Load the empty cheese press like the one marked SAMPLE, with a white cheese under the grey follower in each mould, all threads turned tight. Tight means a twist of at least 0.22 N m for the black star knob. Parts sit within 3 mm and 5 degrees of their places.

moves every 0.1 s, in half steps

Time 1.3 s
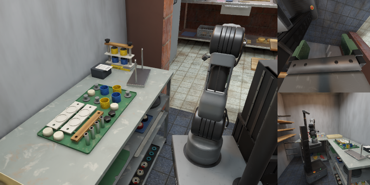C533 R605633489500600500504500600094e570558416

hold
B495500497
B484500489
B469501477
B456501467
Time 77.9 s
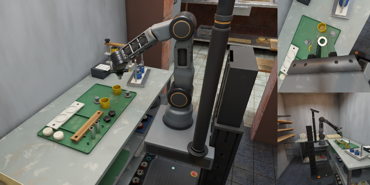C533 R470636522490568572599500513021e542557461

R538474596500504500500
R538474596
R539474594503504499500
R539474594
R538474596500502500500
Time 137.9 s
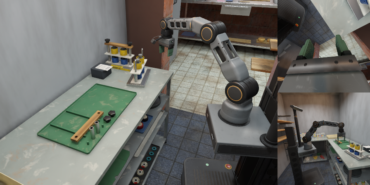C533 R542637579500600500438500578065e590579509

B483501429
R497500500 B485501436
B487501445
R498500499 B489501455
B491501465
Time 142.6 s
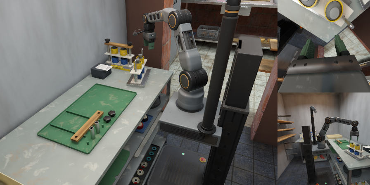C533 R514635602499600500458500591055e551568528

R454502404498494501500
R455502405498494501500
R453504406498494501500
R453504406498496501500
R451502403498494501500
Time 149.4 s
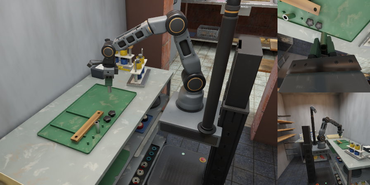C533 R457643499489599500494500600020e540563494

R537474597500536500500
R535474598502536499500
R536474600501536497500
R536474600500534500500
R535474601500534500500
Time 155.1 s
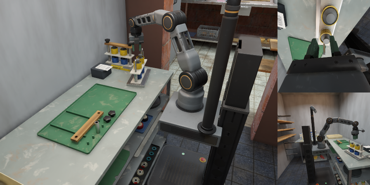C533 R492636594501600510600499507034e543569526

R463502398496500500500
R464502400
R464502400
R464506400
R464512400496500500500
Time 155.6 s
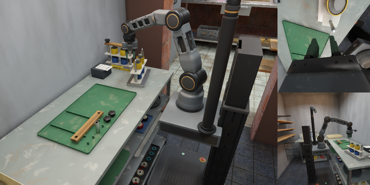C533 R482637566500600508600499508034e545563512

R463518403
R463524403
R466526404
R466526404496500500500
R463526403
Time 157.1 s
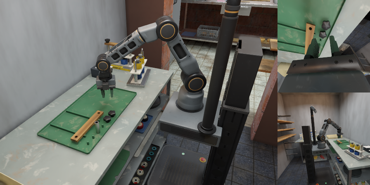C533 R453658485501600503600499507034e529568491

R464526405497500502500
R464526405
R464526405
R467528412497500499500
R470530425
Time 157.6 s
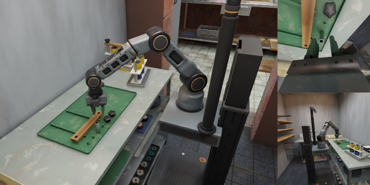C533 R445665462501600502600499507034e518577480

R478532450
R489532471498500501500
R496522490
R499512498
hold
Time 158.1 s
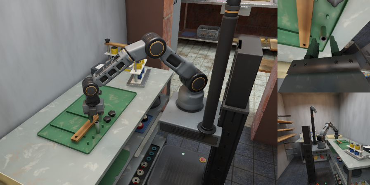C533 R442672454500600501600500507034e514582476

hold
hold
R499514503
R499530503498500501500
R498538501
R498534501500500500481
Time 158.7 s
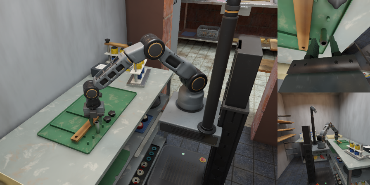C533 R442677454500600500600500507034e512584476

R500522500
R500512500
hold
hold
hold
hold
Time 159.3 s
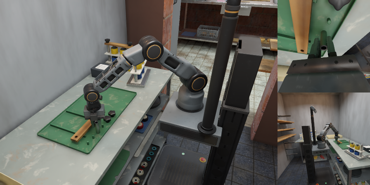C533 R442680454500600500600500507020e511586475

R500480500
R499456503
R504438510
R508436521
R518444543
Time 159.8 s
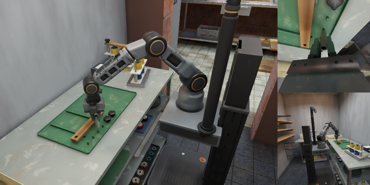C533 R443669457500600500600500507020e515580477

R528454567
R535462582
R536464588
R536466588
R539466589
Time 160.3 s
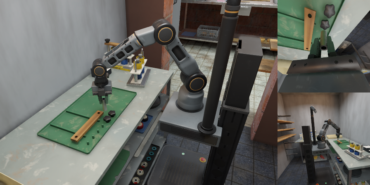C533 R451658478500600500600500507020e527570487

R539466589
R537464590
R537464590
R537466590
R537466590
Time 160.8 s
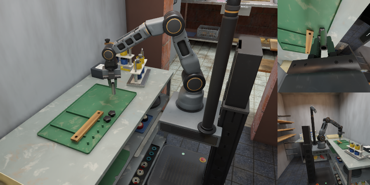C533 R462649503500600500600500507020e539563496

R537466590
R537466590
R537466590
R536464591
R536464591
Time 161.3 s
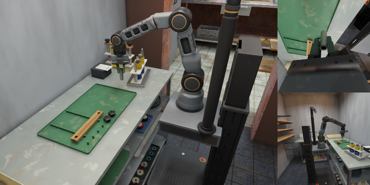C533 R472639527500600500600500507020e547561500

R537464590
R537466590
R536466591
R536466591
R537464590
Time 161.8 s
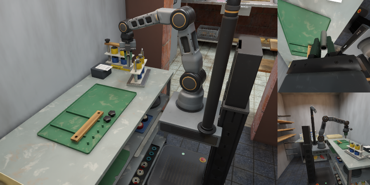C533 R482630552500600499600500507020e550561505

R536466588
R532472581
R528482572
R522502550
R513516532
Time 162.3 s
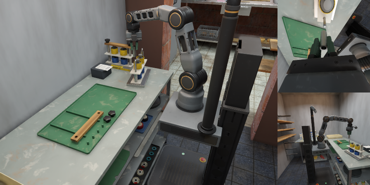C533 R490624572500600499600500507020e549562512

R505518516
R500510504
hold
hold
hold
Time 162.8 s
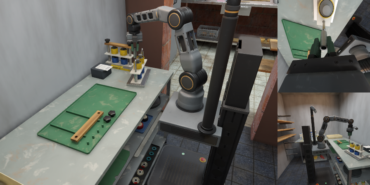C533 R491627574500600500600500507020e549563514

R502512499
R502526499
R500530500
R500532500
R500542500
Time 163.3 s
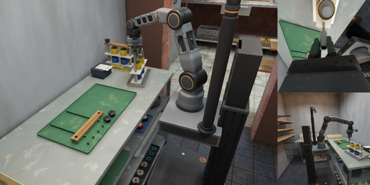C533 R491635574500600500600500507020e548563514

R500554500
R500562500
R500568500
R500558500
R500546500500500500510
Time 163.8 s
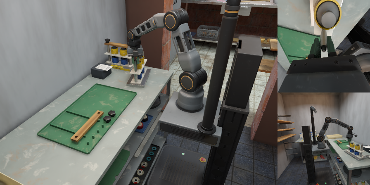C533 R491651574501600500600500507020e544566518

R500526500500500500509
R500510500
R500502500
hold
hold
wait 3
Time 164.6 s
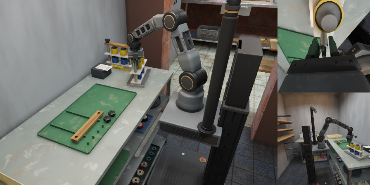C533 R491654574501600500600500507029e543566519

R500478500
R500454500
R499436498
R494428494
R485444476500504500500
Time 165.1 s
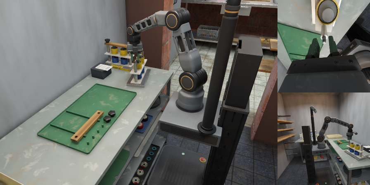C533 R491641574500600500600500507029e546564516

R475466457500506500523
R461492434500508500500
R452512419500510500500
R449526411500512500500
R450532413500512500500
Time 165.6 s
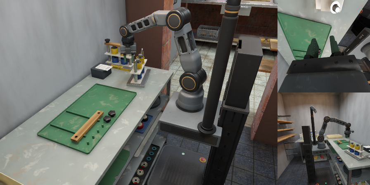C533 R480640555501600500600499499039e546563509

R450534416498510501500
R449536414498510501500
R450536413500512500500
R452536415500512500500
R452536415498510501500
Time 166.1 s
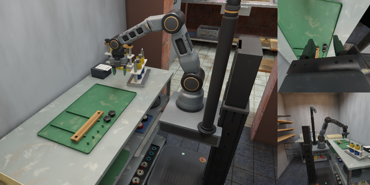C533 R467649531501600501599499488052e538564504

R450536416498510501500
R449536414498510501500
R449534414498512501500
R450534413500512500500
R449536414501510502500
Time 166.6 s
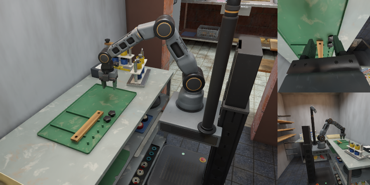C533 R453659508501600500597499477052e527569498

R449536414499510503500
R450534416498512501500
R452534415500512500500
R452536415500510500500
R450536416498510501500
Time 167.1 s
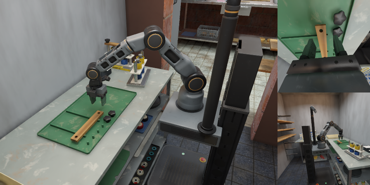C533 R440669484501600501595500467052e514579489

R448536417498510501500
R454534423500510500500
R460534433501508502500
R472536456499506503500
R486536478
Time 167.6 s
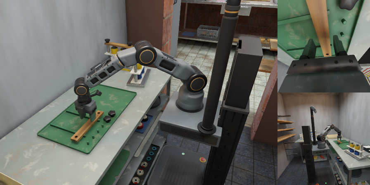C533 R429678465500600501592500460052e504593479

R495524492
R497512499
hold
R501500502
hold
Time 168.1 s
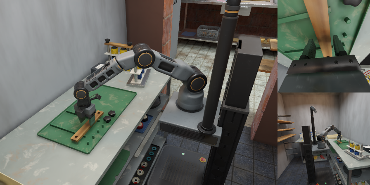C533 R428682464500600501591500459052e503596479

hold
R500520500
R500536500499502498480
R500532500
R500514500500500500500
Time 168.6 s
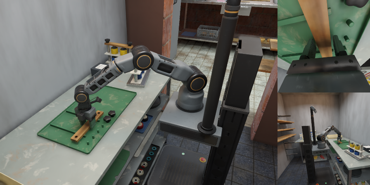C533 R428688463501600500591499459052e501598478

hold
R501502502
hold
hold
R500502500500500500492
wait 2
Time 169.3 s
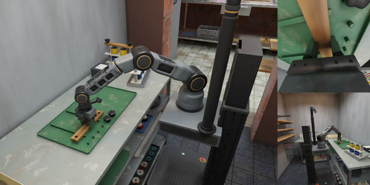C533 R428688464500600500591500459039e501599478

R502480503
R506460513
R517448534
R528448556500498500500
R537450574500496500500
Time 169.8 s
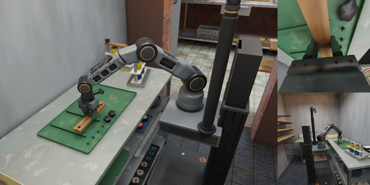C533 R432677473500600500592500460039e506590482

R544454581
R546456585502496499500
R544456586
R545456587499496498500
R545456587
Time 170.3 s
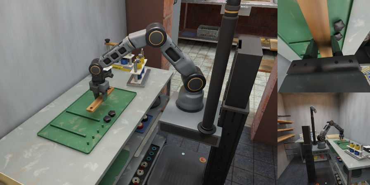C533 R445665496500600500593500463039e518576493

R544456586502498499500
R544456586502496499500
R544456586
R544456586500496500500
R544456586
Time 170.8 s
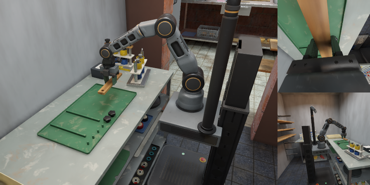C533 R457653520500600500594500466039e530568501

R544456586502496499500
R544456586
R544456586500498500500
R544456586500496500500
R544458586
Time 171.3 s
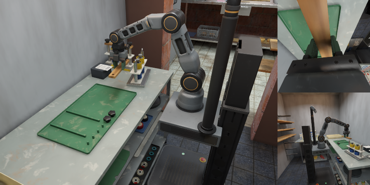C533 R469641543500600500595500469039e540564507

R545462587502496499500
R546468589
R546478592500498500500
R547490591500496500500
R548494592502496499500
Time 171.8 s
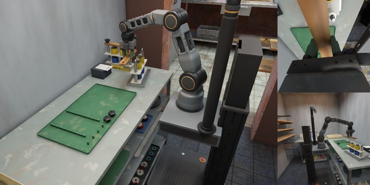C533 R480635566500600499596500472039e544564514

R548494592502496499500
R547496594
R547496594500496500500
R543498584
R537504571502498499500
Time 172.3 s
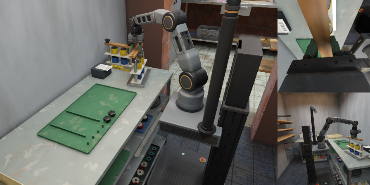C533 R494634593500600499597500475039e544569525

R526516550502498499500
R514524529
R506518513
R502510503
hold
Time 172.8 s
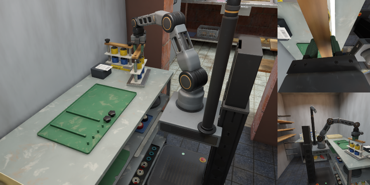C533 R497639599501600500597499476039e543571530

hold
hold
R500510500
R500520500501500502500
R500524500
R502522499
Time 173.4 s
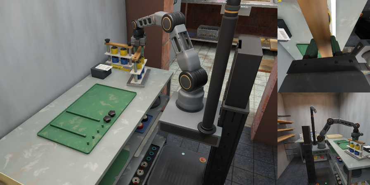C533 R497642599500600500597500476039e543572530

R501524497
R500524500500500500510
R500518500500500500508
R500510500
hold
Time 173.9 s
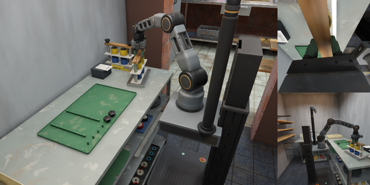C533 R497648599500600500597500476042e543572531

hold
hold
hold
hold
R499480498
R497462495500496500500
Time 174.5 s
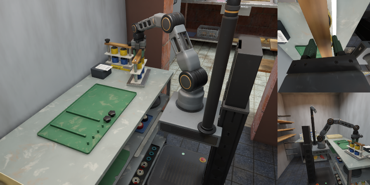C533 R497646598500600500597500476047e543572531

R492456479500486500500
R485462460500472500506
R476472435500456500500
R470482415500442500500
R467490405500436500500
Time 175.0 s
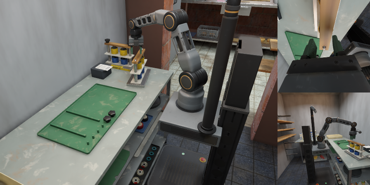C533 R492637585500600501600500509052e545567521

R464494405500434500500
R465498406499434498500
R465504406499436498500
R466520408498438501500
R468534411498440501500
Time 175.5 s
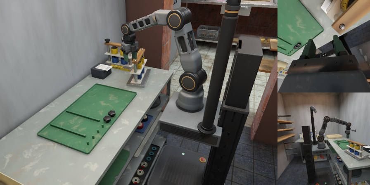C533 R483638558500600500576500565053e547562509

R469542416499442498500
R469546416499442498500
R469548416498442501500
R470546418498442501500
R470546418500442500500
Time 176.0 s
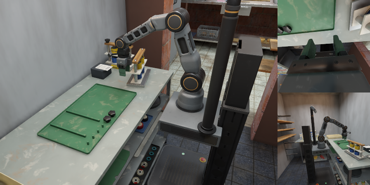C533 R474651535500600500529500596053e543562504

R469548416500442500500
R470546418498444501500
R470546418498444501500
R467546417500442500500
R469546416500442500500
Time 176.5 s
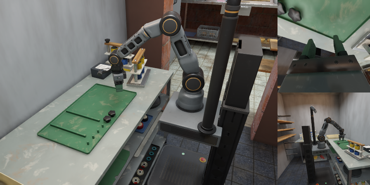C533 R466664512501600500474500597053e534566499

R469546416498442501500
R471546419498444501500
R472546425500450500500
R476544439500458500500
R485542460498472501500
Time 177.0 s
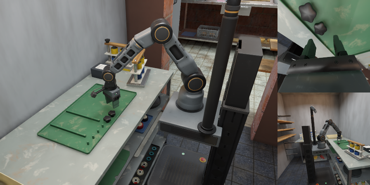C533 R459675492501600501433500575053e523572492

R492536479498486501500
R497522492
R499510498500498500500
R500504500
hold
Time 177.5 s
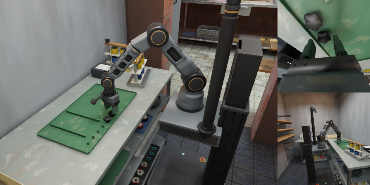C533 R457682488501600500426500567053e519575490

hold
hold
R500510500
R500522500
R500526500
R500524500498502501481
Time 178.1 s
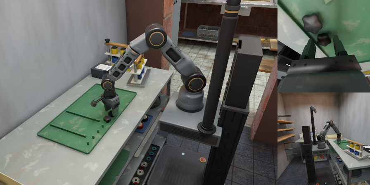C533 R457686488501600500426500567053e517577490

R498516501
R499510503500500500500
R500506500
hold
hold
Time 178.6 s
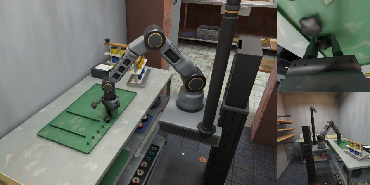C533 R457689488500600500426500567040e516578490

hold
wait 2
R501478502
R500454504
R505438511500498500500
R508432524500496500500
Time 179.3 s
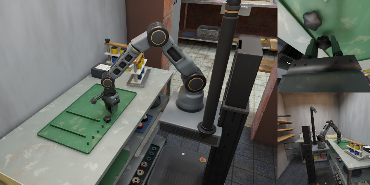C533 R457680489500600500426500567040e521574491

R517436550500490500500
R525444574500486500500
R530450585499484498500
R532454589501482497500
R530454590502482499500
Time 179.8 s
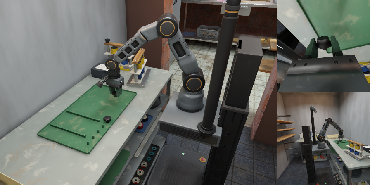C533 R463666506500600499419501558040e532566498

R529452588500482500500
R532452589500482500500
R532454589502482499500
R530452590502482499500
R528452591502482499500
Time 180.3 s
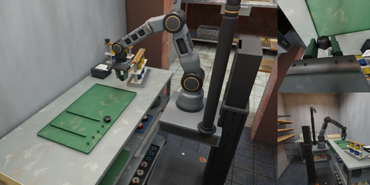C533 R472652533501600499409501542040e542563504

R530454590500482500500
R530452590500482500500
R530452590503482501500
R530452590503482501500
R530456590500482500500
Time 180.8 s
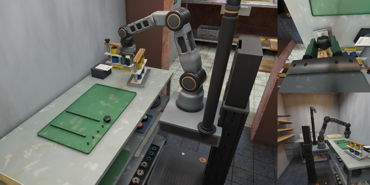C533 R480640555500600500404501527040e545563510

R531462591500482500500
R533474595502482499500
R534486596502482499500
R534494599500480500500
R534498599500480500500
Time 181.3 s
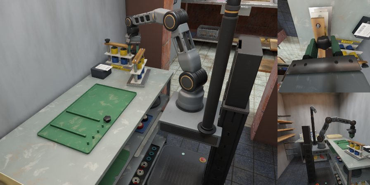C533 R489632581501600499400501510040e544567521

R534498599502480499500
R534498599502480499500
R534500599500480500500
R533500598500480500500
R530502590501482502500
